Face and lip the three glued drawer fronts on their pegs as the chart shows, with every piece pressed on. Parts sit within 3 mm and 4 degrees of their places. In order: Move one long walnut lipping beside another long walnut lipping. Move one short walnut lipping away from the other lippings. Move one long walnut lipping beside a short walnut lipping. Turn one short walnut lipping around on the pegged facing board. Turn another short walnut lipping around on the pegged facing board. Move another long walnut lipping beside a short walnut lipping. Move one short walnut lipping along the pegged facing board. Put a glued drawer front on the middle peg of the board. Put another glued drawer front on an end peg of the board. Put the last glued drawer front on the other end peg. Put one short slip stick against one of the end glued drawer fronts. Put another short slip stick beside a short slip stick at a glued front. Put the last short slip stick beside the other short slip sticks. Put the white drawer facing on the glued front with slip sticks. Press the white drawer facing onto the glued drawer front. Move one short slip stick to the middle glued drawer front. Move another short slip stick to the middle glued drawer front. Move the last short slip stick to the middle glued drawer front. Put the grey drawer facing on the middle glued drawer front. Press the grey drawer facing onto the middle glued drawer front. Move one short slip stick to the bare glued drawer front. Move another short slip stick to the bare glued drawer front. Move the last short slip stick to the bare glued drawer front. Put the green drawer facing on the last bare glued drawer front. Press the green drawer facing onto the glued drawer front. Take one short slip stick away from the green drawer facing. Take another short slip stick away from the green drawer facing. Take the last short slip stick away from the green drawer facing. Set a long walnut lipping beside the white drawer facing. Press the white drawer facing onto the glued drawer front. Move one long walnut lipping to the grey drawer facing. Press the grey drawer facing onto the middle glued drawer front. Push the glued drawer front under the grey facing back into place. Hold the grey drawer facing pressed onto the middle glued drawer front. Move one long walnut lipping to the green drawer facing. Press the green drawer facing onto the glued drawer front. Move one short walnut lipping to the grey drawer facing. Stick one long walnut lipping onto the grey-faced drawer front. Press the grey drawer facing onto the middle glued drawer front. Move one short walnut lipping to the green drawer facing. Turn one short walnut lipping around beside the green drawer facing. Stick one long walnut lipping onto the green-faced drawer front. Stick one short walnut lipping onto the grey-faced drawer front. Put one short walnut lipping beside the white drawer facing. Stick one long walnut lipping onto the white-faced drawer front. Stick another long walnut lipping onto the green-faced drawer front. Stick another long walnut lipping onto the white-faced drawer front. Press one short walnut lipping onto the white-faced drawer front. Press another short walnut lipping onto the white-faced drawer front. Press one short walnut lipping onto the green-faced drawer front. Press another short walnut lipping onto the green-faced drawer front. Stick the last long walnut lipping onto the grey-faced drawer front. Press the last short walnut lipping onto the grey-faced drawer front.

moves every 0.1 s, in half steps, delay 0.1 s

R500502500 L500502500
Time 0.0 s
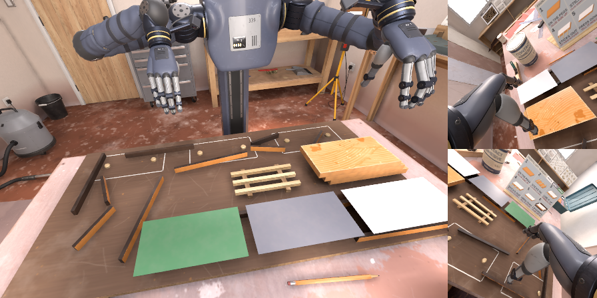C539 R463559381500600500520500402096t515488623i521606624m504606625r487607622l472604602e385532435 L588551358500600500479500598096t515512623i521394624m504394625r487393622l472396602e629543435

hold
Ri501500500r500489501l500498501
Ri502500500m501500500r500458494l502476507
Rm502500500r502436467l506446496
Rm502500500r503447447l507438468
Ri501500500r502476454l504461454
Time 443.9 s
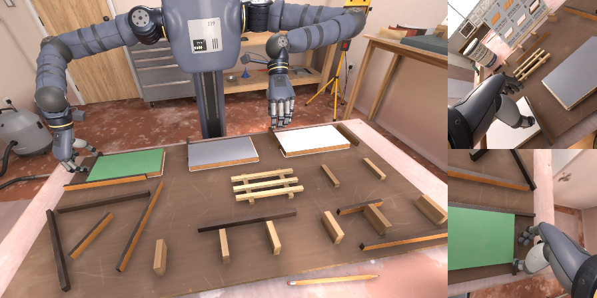C539 R377609377517590539464543417039t515520624i524574625m506574625r490540566l479539560e344537450 L535587395499600500500500600070t515495624i521411625m504410625r488410621l473410609e609533455

hold
hold
hold
R504500498
hold
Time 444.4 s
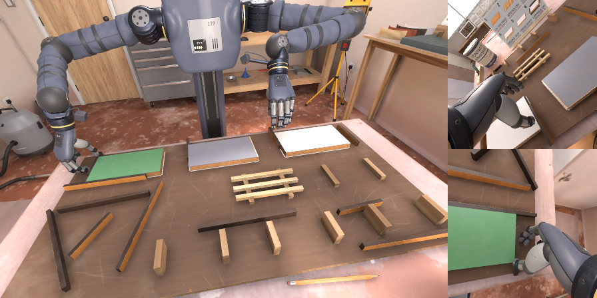C539 R378609377517590539464543417039t515520624i524574625m506574625r490540566l479539560e344537450 L535587395499600500500500600070t515495624i521411625m504410625r488410621l473410609e609533455

R503502501
R503502501
hold
hold
R504502500
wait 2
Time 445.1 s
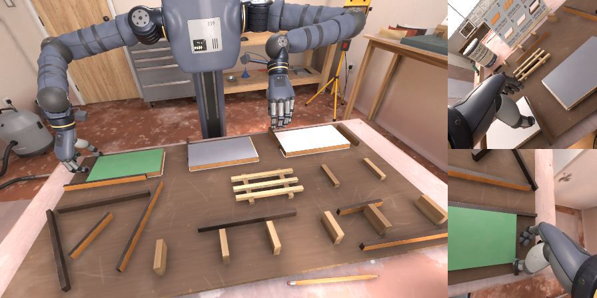C539 R379609377517590539464543417040t515520624i523574625m506574625r490540566l479539560e344537450 L535587395499600500500500600070t515495624i521411625m504410625r488410621l473410609e609533455

R502502499i501499500
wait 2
R495500498
R488494499i500499500
R491476500
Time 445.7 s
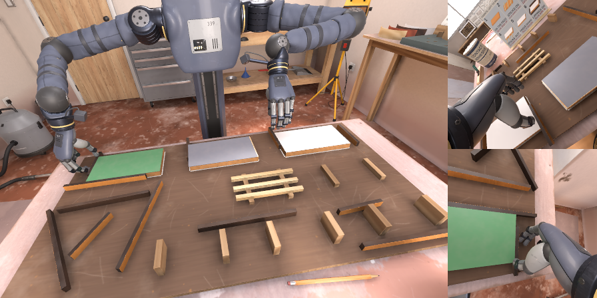C539 R378609377517590539464543417039t515520624i524574625m506574625r490540566l479539560e344537450 L535587395499600500500500600070t515495624i521411625m504410625r488410621l473410609e609533455

R502460499498498501500
R522470500494490501500
R542490500487480504500
R555502500483474506500
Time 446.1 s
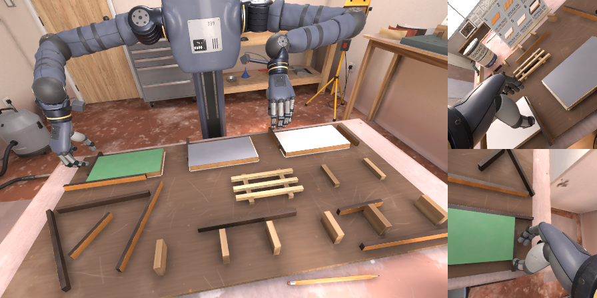C539 R380603377514592537468539414039t515520624i524573625m506574625r490540566l479539560e344535451 L535587395499600500500500600070t515495624i521411625m504410625r488410621l473410609e609533455

R561506502483472506500
R563506501482472504500i500501500
R561508502479472503500
R562508503479472502500
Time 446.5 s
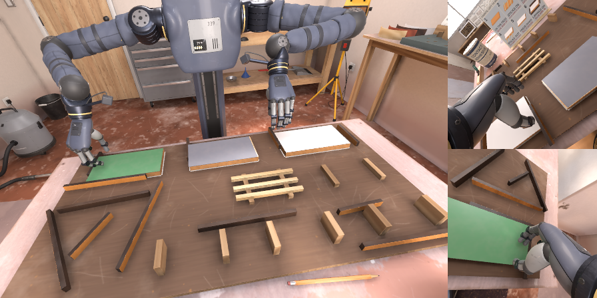C539 R393603376504597525486526404039t515520624i524574625m506574625r490540566l479539560e344537450 L535587395499600500500500600070t515495624i521411625m504410625r488410621l473410609e609533455

R562508503480472501500
R558506501482472500500
R554508501482474500500e502506495
R540512500486480498500
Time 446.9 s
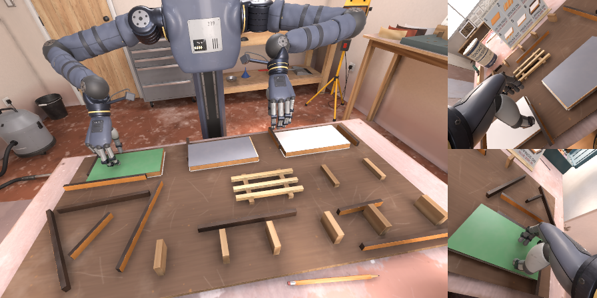C539 R407605376499600509509509401040t515520624i524574625m506574625r490540566l479539560e345540449 L535587395499600500500500600070t515495624i521411625m504410625r488410621l473410609e609533455

R527514500490488498500
R514510502
hold
R500506500
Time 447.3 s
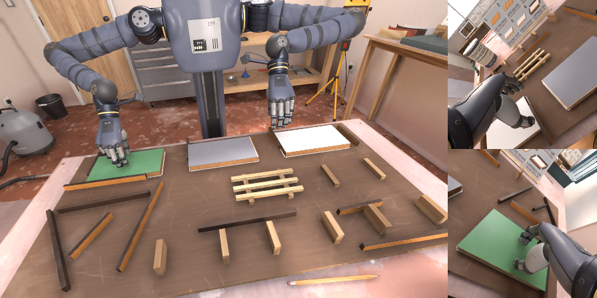C539 R410606376499600505514505401040t515520624i524574625m506574625r490540566l479539560e345541448 L535587395499600500500500600070t515495624i521411625m504410625r488410621l473410609e609533455

R500510500
R500514500
R500514500
R498514501
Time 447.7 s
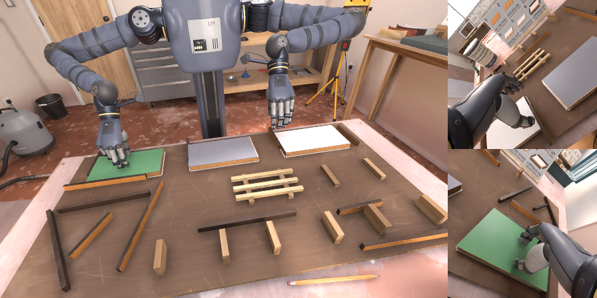C539 R410608376499600504514504401039t515520624i524573625m506573625r490540566l479539560e345542448 L535587395499600500500500600070t515495624i521411625m504410625r488410621l473410609e609533455

R500510500
R503498501
R511486504
R536484505m500501500
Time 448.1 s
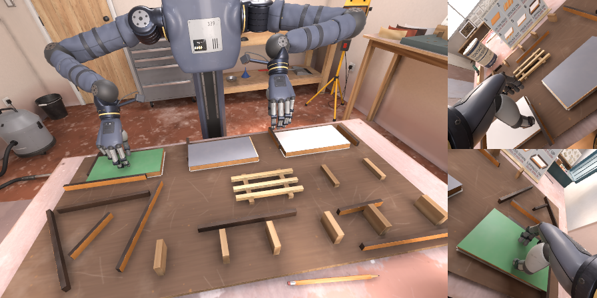C539 R411606377499600505514505401040t515520624i524574625m506574625r490540566l479539560e346542448 L535587395499600500500500600070t515495624i521411625m504410625r488410621l473410609e609533455

R563492510
R573500509500498500500
R566504508
R543510506
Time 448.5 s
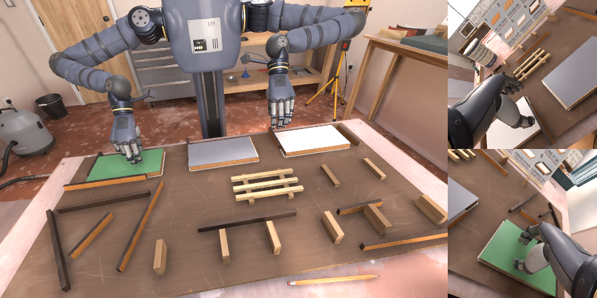C539 R423605378499600505515505401040t515520624i524574625m506574625r490540566l479539560e349549443 L535587395499600500500500600070t515495624i521411625m504410625r488410621l473410609e609533455

R520516504
R505520502
R502520499
R500514500
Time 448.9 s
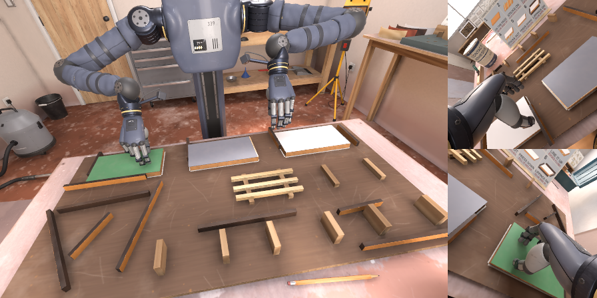C539 R427608379499600504515504401039t515520624i524573625m506574625r490540566l479539560e353554440 L535587395499600500500500600070t515495624i521411625m504410625r488410621l473410609e609533455

R499510503
R494498501
R484484499
R454484493
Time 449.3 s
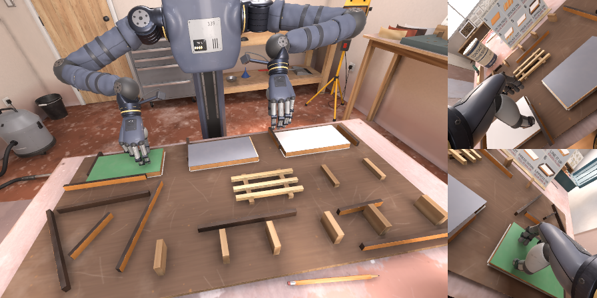C539 R427607379499600505515505401040t515520624i524574625m506574625r490540566l479539560e352553440 L535587395499600500500500600070t515495624i521411625m504410625r488410621l473410609e609533455

R424494490
R403500487
R395502485
R401502484
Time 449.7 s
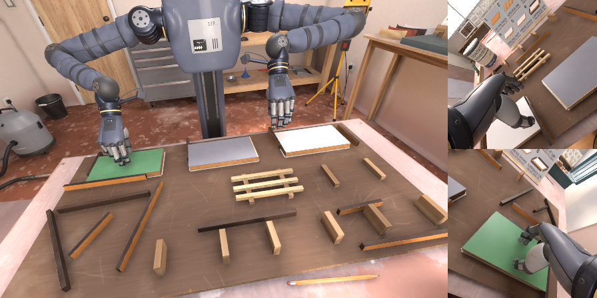C539 R409605377499600505515505401040t515520624i524574625m506574625r490540566l479539560e346542448 L535587395499600500500500600070t515495624i521411625m504410625r488410621l473410609e609533455

R415502486
R443508492
R471516496
R490520498
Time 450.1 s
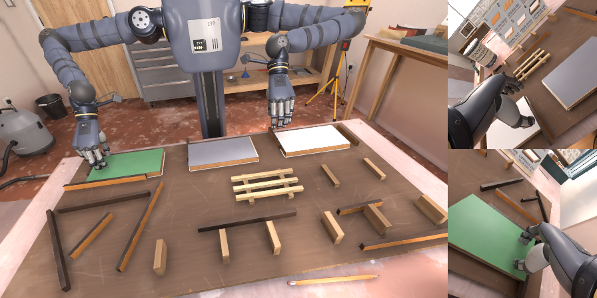C539 R393607374499600505515505401040t515520624i524574625m506574625r490540566l479539560e342531455 L535587395499600500500500600070t515495624i521411625m504410625r488410621l473410609e609533455

R497520499
hold
hold
R501512502
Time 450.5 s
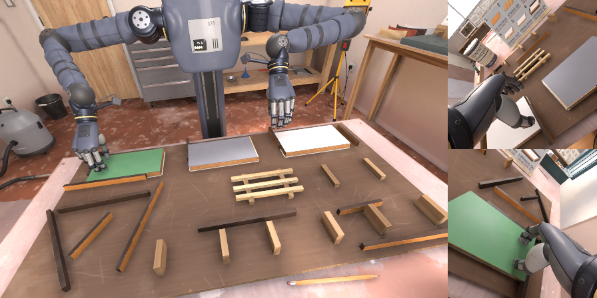C539 R393608374500600504515504401039t515520624i524573625m506573625r490540566l479539560e342532455 L535587395499600500500500600070t515495624i521411625m504410625r488410621l473410609e609533455

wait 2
R497494499i500502501
R494476492498500501500
R481474474486500498500
R466486459474500497500i500499500
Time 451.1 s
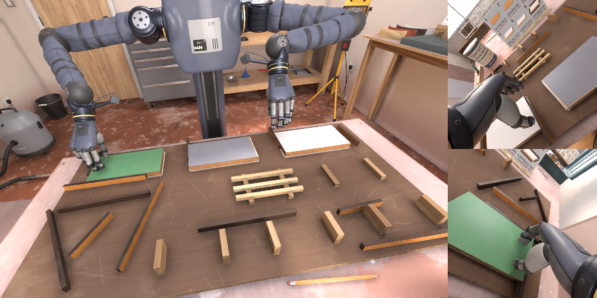C539 R392605373499600503515503401040t515520624i524575626m506574625r490540566l479539560e342530456 L535587395499600500500500600070t515495624i521411625m504410625r488410621l473410609e609533455

R458496445467502496500
R452498439464502495500
R453500440466500494500
R456502446469500495500
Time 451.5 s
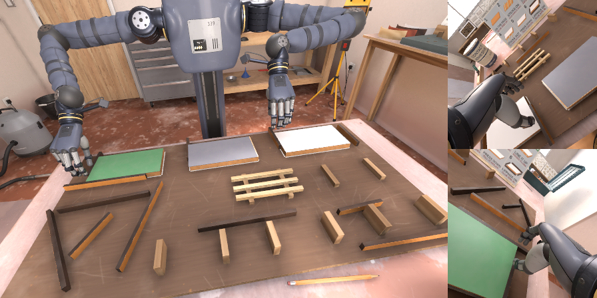C539 R383603361502598481514481403040t515520624i524574626m506574625r490540566l479539560e342529457 L535587395499600500500500600070t515495624i521411625m504410625r488410621l473410609e609533455

R470508461476500496500
R482520477486500498500
R494530487493500499500
R497534495
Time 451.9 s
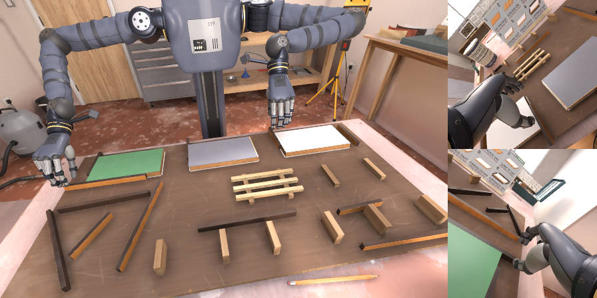C539 R376605351506593464513463408040t515520624i524574626m506574625r490540566l479539560e342533455 L535587395499600500500500600070t515495624i521411625m504410625r488410621l473410609e609533455

R502526495498500501500
R504514489
R506506484
R506502479498500501500
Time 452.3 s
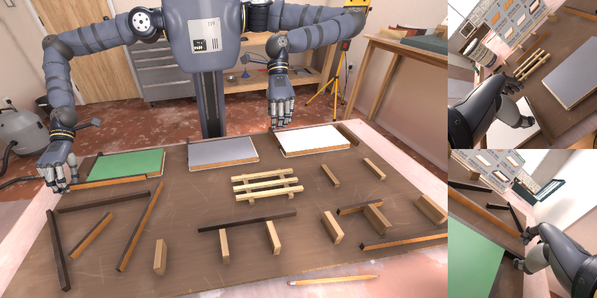C539 R376609350506593463514462408040t515520624i524574626m506574625r490540566l479539560e343537454 L535587395499600500500500600070t515495624i521411625m504410625r488410621l473410609e609533455

R505502478497500499500
R506502479497500499500
R507502479
R507500477498500501500
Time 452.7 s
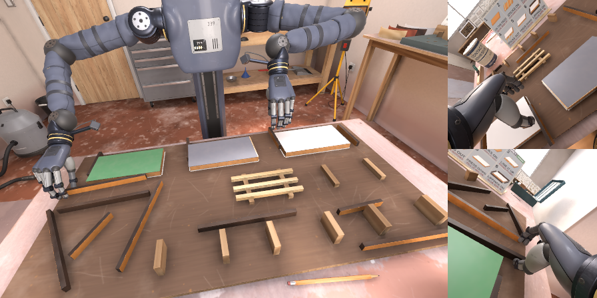C539 R377609345506592461514461409040t515520624i524574626m506574625r490540566l479539560e344540452 L535587395499600500500500600070t515495624i521411625m504410625r488410621l473410609e609533455

R507502477497500499500e506504484
R506502479497500499500
R505502482
R503502488
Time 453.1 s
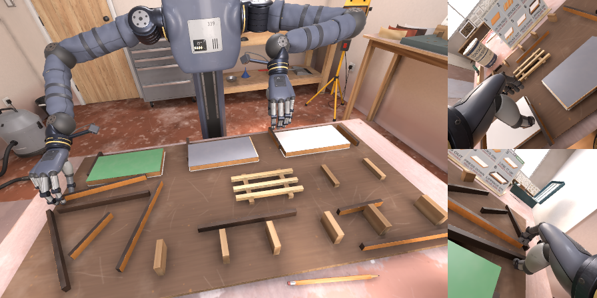C539 R379609339506591460513459410040t515520624i524574626m506574625r490540566l479539560e346542448 L535587395499600500500500600070t515495624i521411625m504410625r488410621l473410609e609533455

R503502492
hold
hold
hold
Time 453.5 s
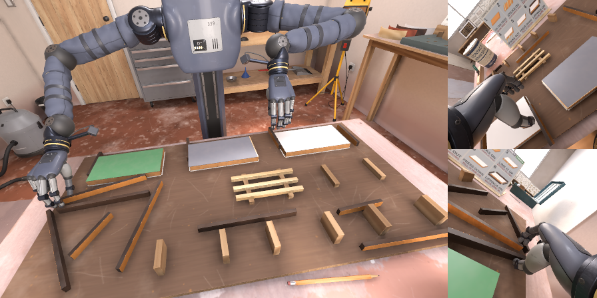C539 R379609338506591460513459410040t515520624i524574626m506574625r490540566l479539560e346543447 L535587395499600500500500600070t515495624i521411625m504410625r488410621l473410609e609533455

Lt500501500i500499500
Lt500504500i501495500m500498500r500507499l499500500
Lt500510500i501492501m501492501r500525491l502518502
Lt500514499i502487499m501487500r501544470l506544489
R500502500 Lt500513499i502491500m502486500r502540453l507551464
Li502494499r502524456l503531453
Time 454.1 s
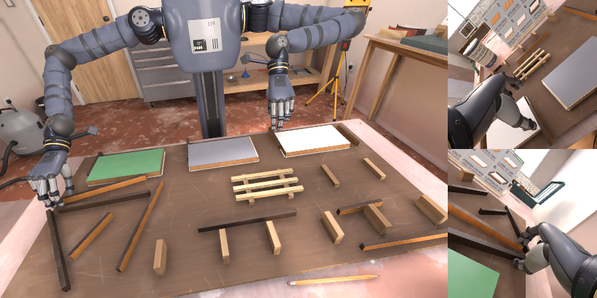C539 R379609338506591460513459410040t515520624i524574626m506574625r490540566l479539560e346543447 L535587395499600500500500600092t515507624i522400625m505401626r488446603l477442607e609533455

Li501496499l500507464
Lr500501490l500498483
Ll500499494
Ll501501497
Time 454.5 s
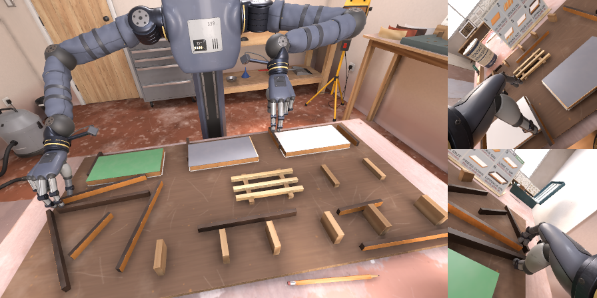C539 R379609338506591460513459410040t515520624i524574626m506574625r490540566l479539560e346543447 L535587395499600500500500600096t515512623i524394624m506394626r490460567l479461562e609533455

Lr500500499l500500498
R501498502 L501504502500504500500t500488501i500512501m500507499
R501490506 L503506505500512500500t500484501i500516501m500512499
R500478509 L503510512498522501500t500485501i500514501m500511500
R501464506 L505512515496530500500t500488500i500512500m500513500
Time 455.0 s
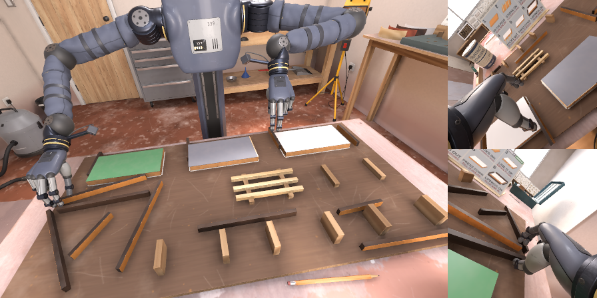C539 R379608338506591460513459410040t515520624i524574626m506574625r490540566l479539560e346542447 L535588395499600500504500600085t515503624i524405625m506400625r490460566l478461560e609533457

R501466502 L506512517496536500500t500486500i500512500m500513500
R503484501 L504514518496538502500t500486500i500511500m500512500e514488542
L504514518496538502500t500488500i500512500m500512500e513484540
L503514516496538502500t500490500i500511500m500512500
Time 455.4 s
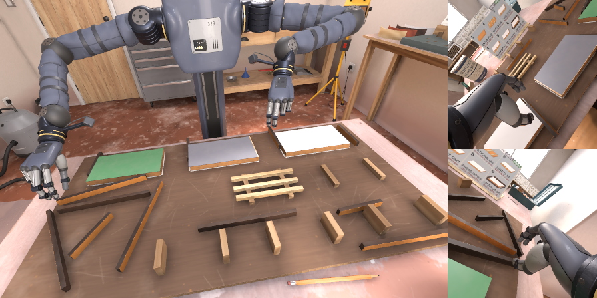C539 R379602339506591460513459410040t515520624i524574626m506574625r490540566l479539560e345538449 L536590399499600497529503596053t515486624i524420625m506416625r490460566l478461560e613532465

L504514518497538504500t500497500i500505500m500511500
L506516517497538504500t500498500i500504500m500505500
L506516517497538504500m500501500
L506516517497538504500t501490498i499507499m500503499r500499499l501500499
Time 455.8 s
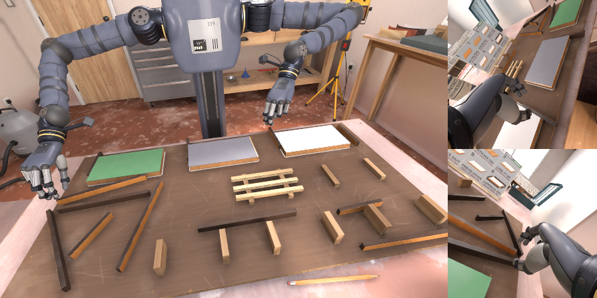C539 R379602339506591460513459410040t515520624i524574626m506574625r490540566l479539560e345538449 L537592403497600495556506583035t515479624i524429625m506429625r490460566l478461560e615531473

L504516518497538504500t500499500i500501500m500501500r500499500l501500500
L504516518496538502500t501491498i499504499m500505499r500500499l501500499
L506516517496538502500t499503501i500497501m500500501r500500501l500500501
L506518517499538503500i500498500
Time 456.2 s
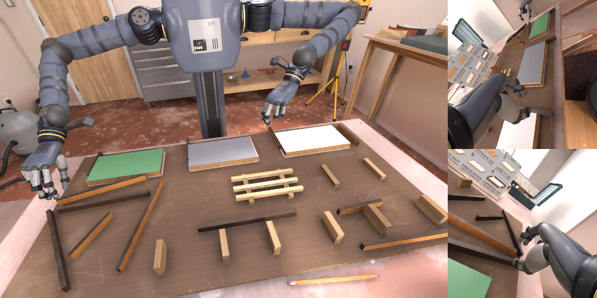C539 R379602339506591460513459410040t515520624i524574626m506574625r490540566l479539560e345538449 L537595407493600494576509564027t515474624i523433625m506430625r490460565l479461559e615530477

L504520518499538503500
L503520516499540503500t500502500
L503518516500540504500
L503518516500538504500l500500499
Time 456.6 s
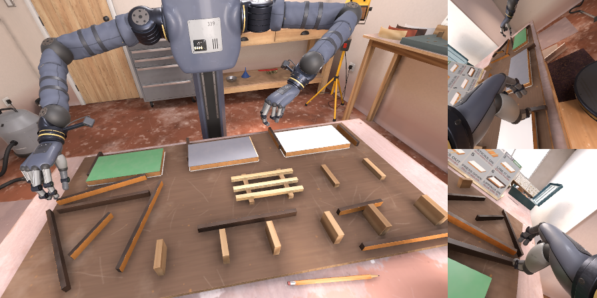C539 R379602339506591460513459410040t515520624i524574626m506574625r490540566l479539560e345538449 L538599411490599496591511539030t515476624i523431625m506430626r490460566l479461560e615531477

L504522513497532504500
L505532511499522503500
L503532505501512502500
L501520502500506500500
